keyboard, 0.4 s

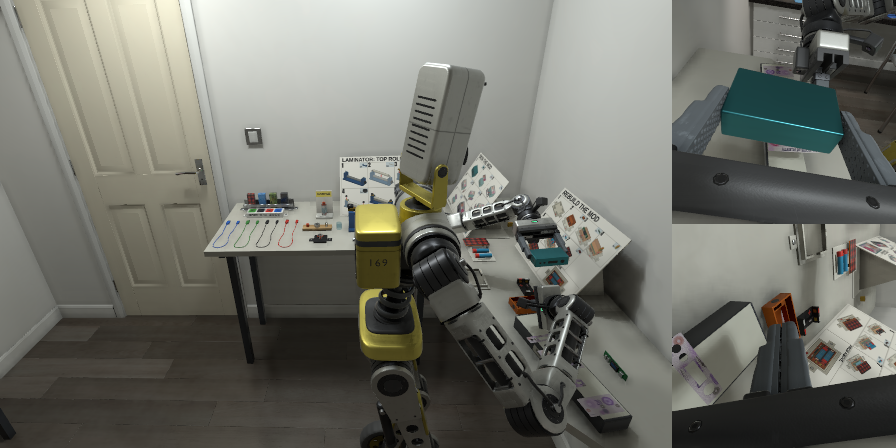R 521 729 891, -1 56 83, -4 -83 56, 0. L 588 619 989, -2 29 -96, -99 9 5, 89. Base. Camera 868, -2 45 89, 100 4 0

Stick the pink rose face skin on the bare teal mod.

R> d10 r96 s17 i19 e6 j4 L> x10
